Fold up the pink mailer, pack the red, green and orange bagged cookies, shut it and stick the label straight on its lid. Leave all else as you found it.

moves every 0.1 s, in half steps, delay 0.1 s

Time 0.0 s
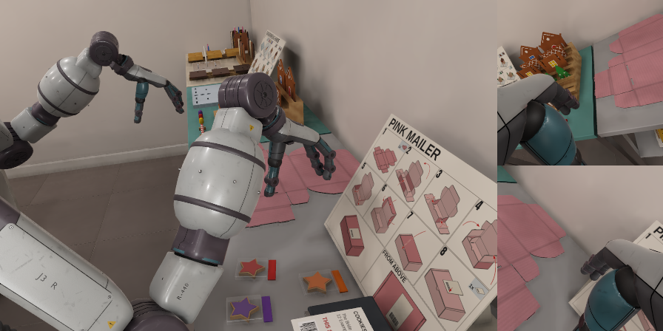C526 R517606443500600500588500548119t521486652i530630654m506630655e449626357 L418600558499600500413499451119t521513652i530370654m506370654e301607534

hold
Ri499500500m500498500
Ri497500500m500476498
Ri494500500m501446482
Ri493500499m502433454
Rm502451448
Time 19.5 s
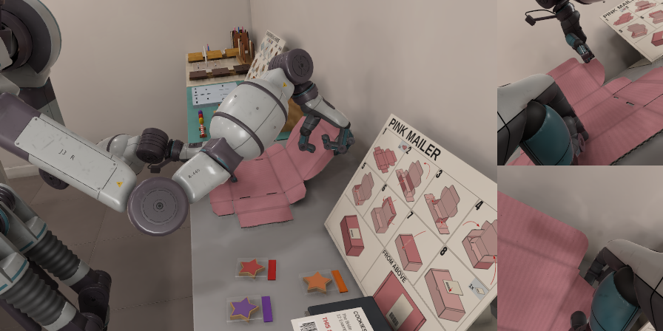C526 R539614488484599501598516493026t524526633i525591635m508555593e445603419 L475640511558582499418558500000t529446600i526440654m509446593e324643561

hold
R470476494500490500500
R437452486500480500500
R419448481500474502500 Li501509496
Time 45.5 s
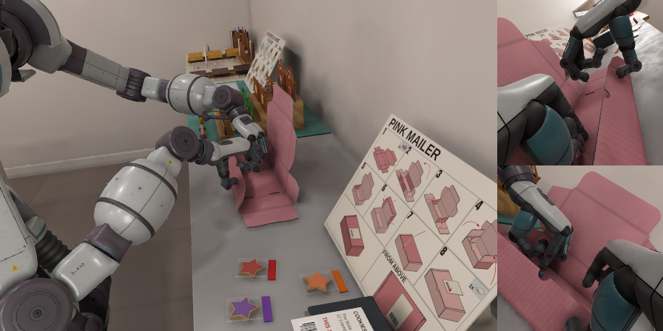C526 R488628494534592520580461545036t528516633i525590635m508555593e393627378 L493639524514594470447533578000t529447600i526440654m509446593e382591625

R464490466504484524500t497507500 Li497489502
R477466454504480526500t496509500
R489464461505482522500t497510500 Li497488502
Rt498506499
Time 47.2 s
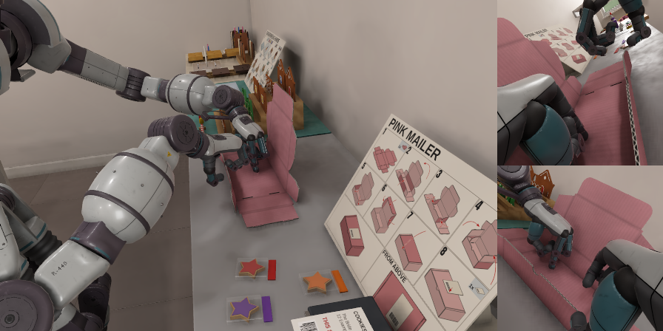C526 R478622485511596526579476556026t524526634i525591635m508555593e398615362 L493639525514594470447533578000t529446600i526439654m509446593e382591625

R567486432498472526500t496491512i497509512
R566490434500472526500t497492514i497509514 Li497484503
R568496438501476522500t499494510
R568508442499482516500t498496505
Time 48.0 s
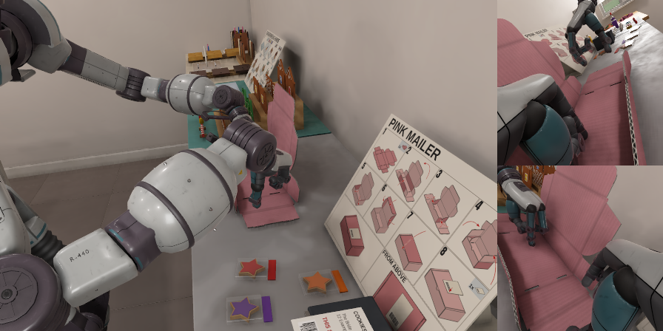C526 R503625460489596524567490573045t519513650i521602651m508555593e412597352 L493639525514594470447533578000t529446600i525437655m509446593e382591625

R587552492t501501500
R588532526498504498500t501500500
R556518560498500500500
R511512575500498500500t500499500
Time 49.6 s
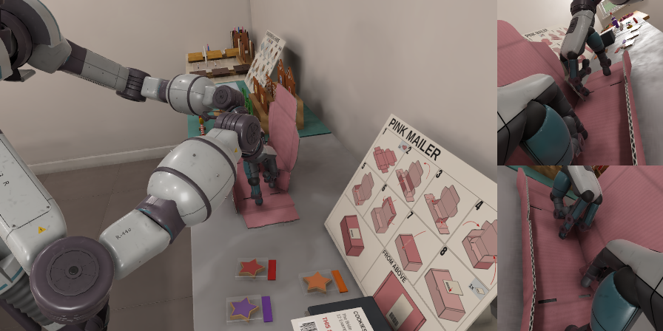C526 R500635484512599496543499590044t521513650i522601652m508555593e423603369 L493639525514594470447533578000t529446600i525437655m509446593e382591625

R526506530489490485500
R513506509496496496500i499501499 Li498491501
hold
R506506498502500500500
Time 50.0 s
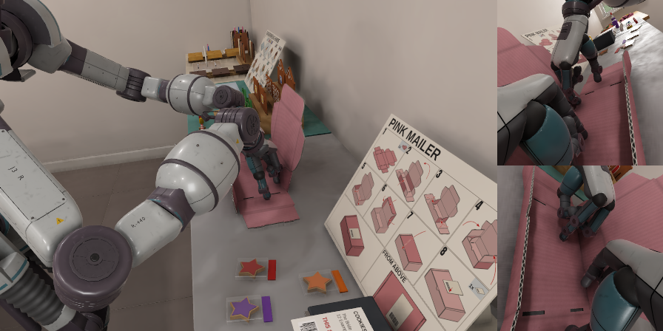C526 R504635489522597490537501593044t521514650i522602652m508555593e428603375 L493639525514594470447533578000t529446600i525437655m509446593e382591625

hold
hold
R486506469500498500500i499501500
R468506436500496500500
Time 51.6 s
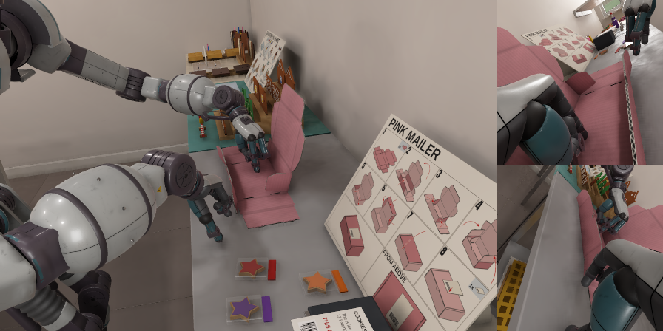C526 R470634448532595501521492597044t521513650i522602651m508555593e391575327 L494639525514594470447533578000t529446600i525437655m509446593e382591625

R528508560
R566506530500500504500
R579504517501500510500
R575506523505502516500
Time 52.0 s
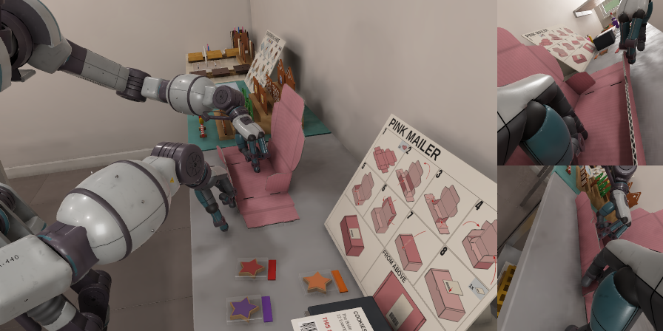C526 R478634459529596502520492598044t521513650i522602651m508555593e400586337 L494639524514594470447533578000t529446600i525437654m509446593e382591625

R562506534506506526500i499500500
R549504545506508534500
R534504556506508536500i498508501
R518504565506508538500i498512500 L496544494
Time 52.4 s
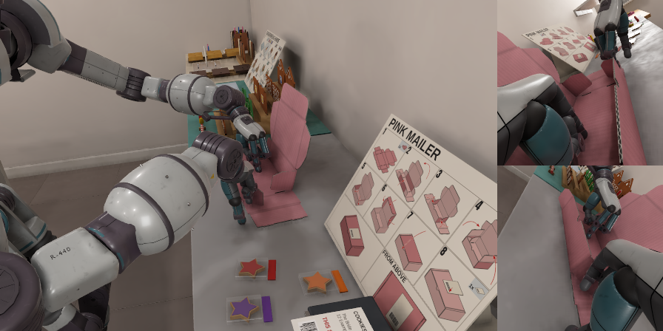C526 R487634466508599507526491596039t521513650i522591651m508555593e412592348 L495639525515594470447533578000t529446600i525436655m509446593e382591625

R497506572502510538500i498516500 Li499494501
R481508577498510538500i498520499
R461510576496510536500t501501500i498523499 Li498492501
R452512567494508530500i498525499
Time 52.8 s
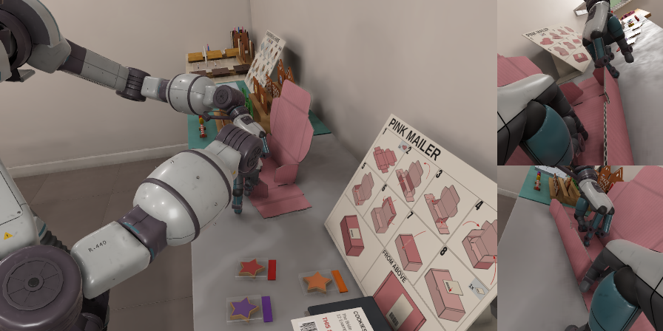C526 R484634476486598512534494594039t521513650i522591652m508555593e417596356 L495639525515594471446533578000t529446600i526439654m509446593e382591625

R465512546493502518500i498525498
R486510527t502499500i499521497 Li498491502
Rt501500500
Rt499500500i499505498 Li498492501
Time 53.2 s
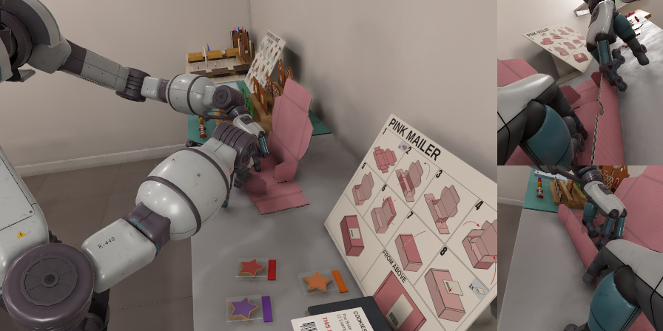C526 R476635484477597512537498593049t523514650i521612651m508555593e418600361 L494639526515594470446533578000t529446600i525436655m509446593e382591625

Ri498502499
R516504497496502504500i498500500 Li498493501
R540504477496506502500t502500500i498498500
R563504450494510498500t503500500i498497500
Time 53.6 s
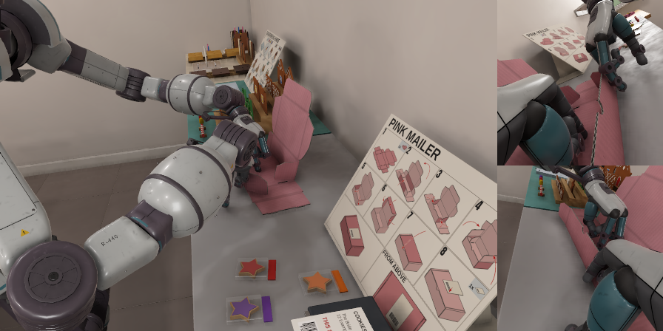C526 R478635482477597510536499593048t522514650i522611651m508555593e420599361 L494639525515594470447533578000t529446600i524432656m509446593e382591625

R567500424492510493500t504500500i498496500 Li499497500
R556498413493506491500t499500500i497496500 Li500504499
R532502442494504496500t502499500i498496500 L492542495
R509504479t498500500i501495501 Li500505498
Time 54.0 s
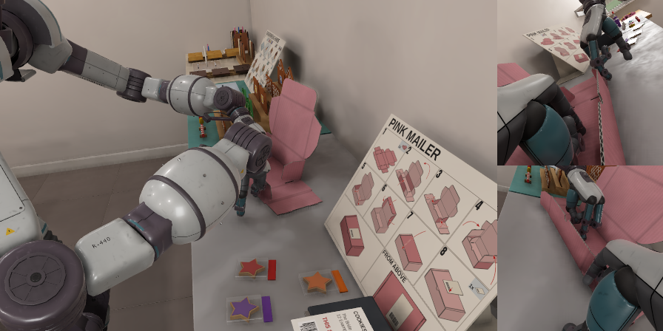C526 R489634468483598507539500592046t524514650i520607651m508555593e418594355 L495639525515594470447534577000t529445600i524427657m509446593e382591625

R502504498498502500500t498500500 L492544497i501506498
Rt500499500i501498500 Li501508498
Rt499499500 Li501509498
R508502505500498500500t499500500i500498497 Li501510497
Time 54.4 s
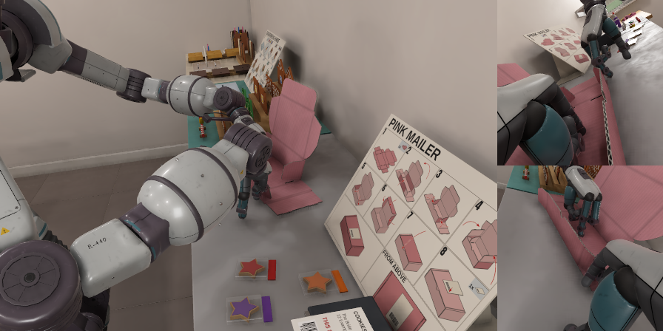C526 R489634467484598507540501592044t523514650i521602652m508555593e417593354 L495639525516594469447534577000t529445600i524428657m509446593e382592625

R538500525496488498500t499503495i501495492 Li502511497
R573498547492476495500t501508487i502492487 Li502513496
R594494560492470495500t502510484i503492487e594492594 Li502513496
R592492562490470495500t501505491i502497492 Li502514496
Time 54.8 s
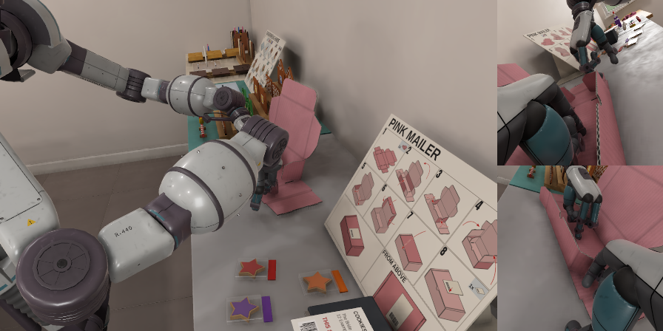C526 R499634473486599502529502596034t523520642i524593641m508555593e425594362 L495639524516594470446534577000t529445600i524429656m509446593e382592625

R577470553489470491500t501504495i501498497 Li502514496
R561452544487470487500i500499499 Li502515495
R557454552485470485500t500506497i500495498m500500497
R550474559485472485500t500508497i501492497m500499496 Li503517495
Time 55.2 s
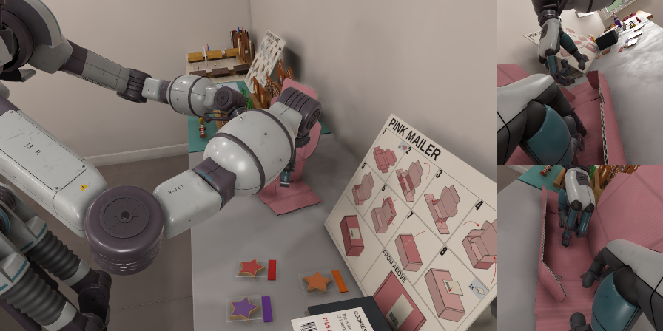C526 R514626483493599491507509599027t524525634i525590635m508555593e443589380 L496639524516594469447534577000t529445600i524430656m509446593e382592625

R525502542t500498499i500501500m500500501 Li502514495
R499526512496494496500t500498500i499503501 Li502515495
R481538491t500496501i499505502 Li503519494
R479542485500502500500i499506503 Li503520493
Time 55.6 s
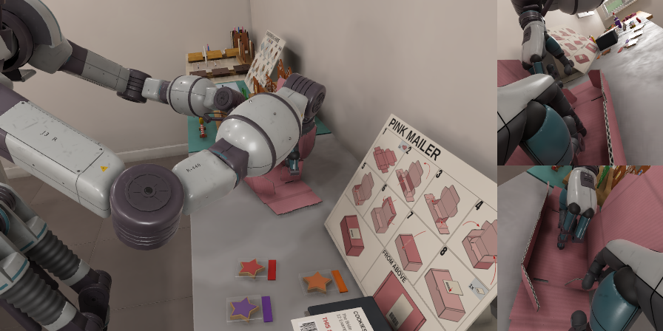C526 R518626490500599486497514599023t524527633i526585633m508555593e450585390 L495639524516594469447535577000t529445600i524430656m509446593e382592625

R493530491i498507503 Li504521493
R508512501i498508503 Li503518494
R516494505i498507503 Li503516494
R518480505i498507503
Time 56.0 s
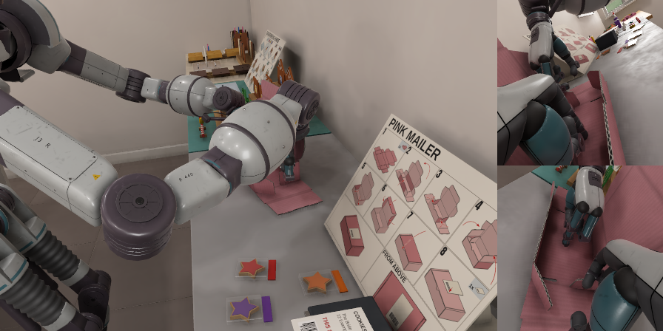C526 R515627489500599487497513599026t524526633i525590635m508555593e448587388 L495639524516594469447534577000t529446600i525437654m509446593e382592625

R490484495
R455492485i499501501 L492546505
R435500478i500497499e473504448 L492544505
R439502480i501496498
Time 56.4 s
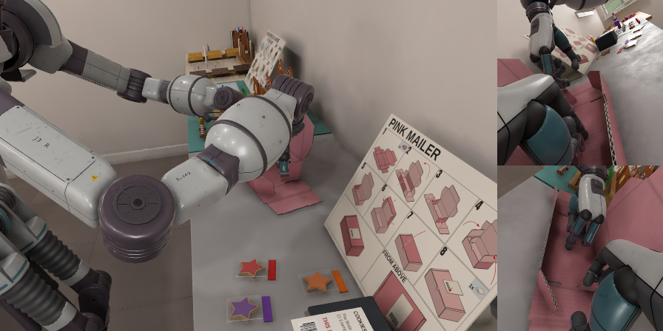C526 R510624487500599486498514599028t524526633i524594637m508555593e447587385 L495639524515594469447534577000t529446600i526438654m509446593e383592625

R469518490
R502532502 Li502513495
R519536509
R521532509
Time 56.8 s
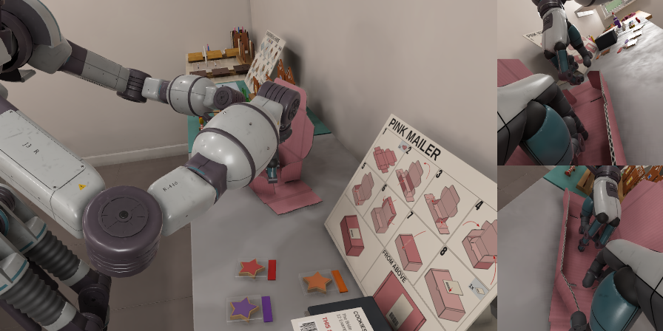C526 R504628485500599486498514599026t524526633i525591635m508555593e443588379 L495639523515594469446534577000t529446600i526438654m509446593e383592625

R512514505
R502496502
R496480500 Li502512495
R498476494
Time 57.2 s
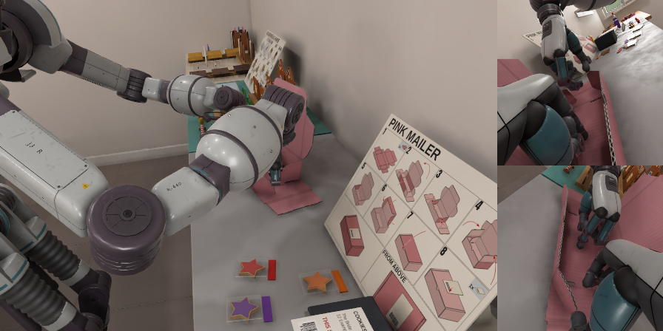C526 R506628485500599486498514599026t524526633i525591635m508555593e443589381 L495639523515594469447534578000t529446600i525438654m509446593e383592625

R528492476506512504500
R561516458514524507500 Li502512495
R574534449518528507500 Li502512495
R569540452520528503500
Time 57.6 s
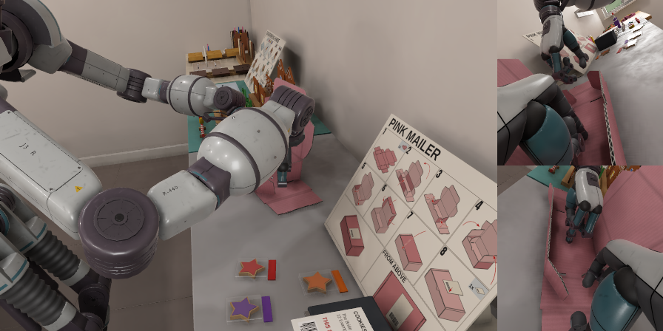C526 R513628479496600492509508599026t524526633i525591635m508555593e442588378 L495639523515594469447534577000t529446600i525438654m509446593e383592625

R561546462520528499500 Li502511496
R548550471518528495500
R529536484510518497500
R512516495
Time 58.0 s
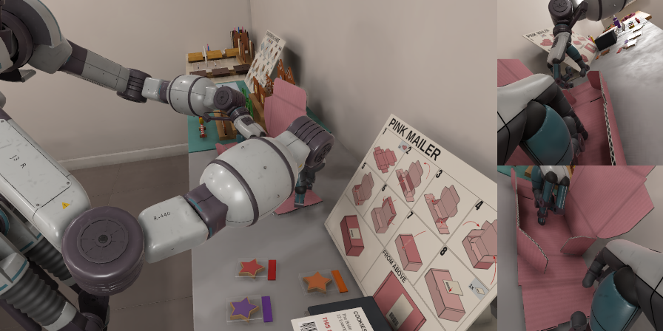C526 R524637471496600507529494596026t524526633i525590635m508555593e435594374 L495639524515594469447534578000t529446600i525438654m509446593e383592625

R506504502500500498500 Li502511496
hold
L494540506
L494526506i502510496
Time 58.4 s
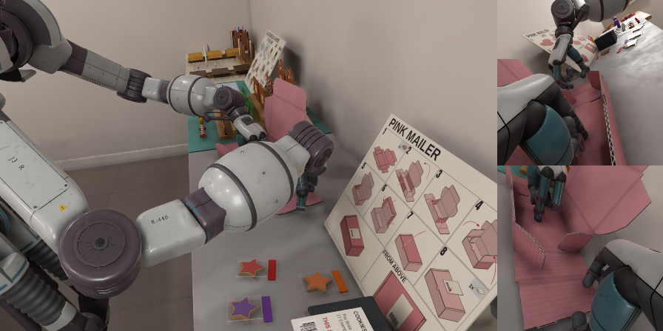C526 R524637471497600508529494596026t524526633i525590635m508555593e434594373 L495639524515594469447534578000t529446600i525438654m509446593e383592625

L493510508
L498498524506490502500
L505488540506480502500i501507497
L509478549506476500500i500506497
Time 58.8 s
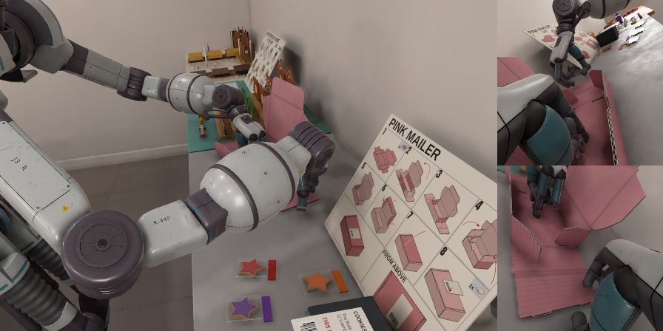C526 R525637472496600508529494596026t524526633i525590635m508555593e435594373 L495638527515595472442531576000t529447600i527443653m509446593e382590626

L509480545504476498500i500501500
L504508528i500499501
L501534510
L500532502500498500500i500498501
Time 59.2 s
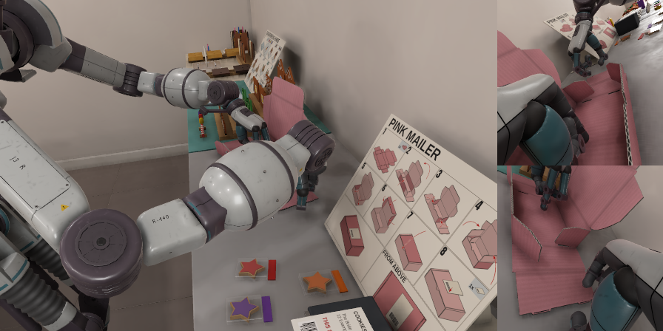C526 R525637472497600508529494596026t524526633i525590635m508555593e435594373 L496636535518595477433530568000t529446600i526443653m509446593e378587630

Li500499500
L498510500
Li499499500
Li499497501
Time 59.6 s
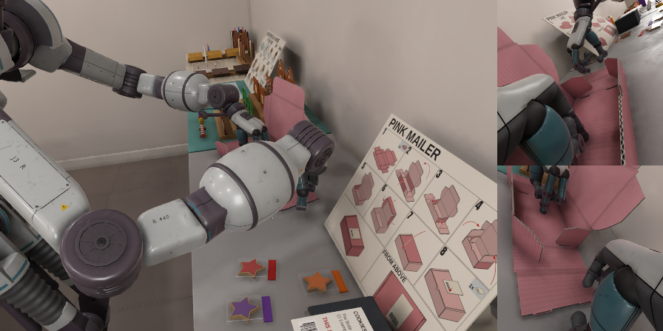C526 R525637472497600508529494596026t524526633i525590635m508555593e435594373 L496638535519595477433530568000t529446600i526441653m509446593e377588630

L500514500
L500520500i499498501
L498526500
L500532500
